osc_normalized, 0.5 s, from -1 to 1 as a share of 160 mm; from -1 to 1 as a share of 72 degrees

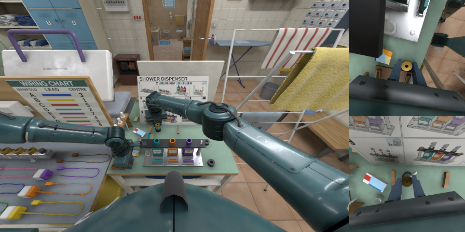R 577 99 57, 20 6 -98, 25 -97 -1, 26. L 359 210 17, -1 1 -100, -100 0 1, 27. Base. Head 0 44. Camera 112 0 565, 72 0 -69, 0 -100 0

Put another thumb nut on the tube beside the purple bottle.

[-0.166, -0.229, 0.296, -0.001, 0.001, 0.093, 0.69, 0.010, -0.008, 0.219, -0.001, 0.000, 0.161, 0.71, 0.000, 0.000, 0.000, 0.000, 0.000]
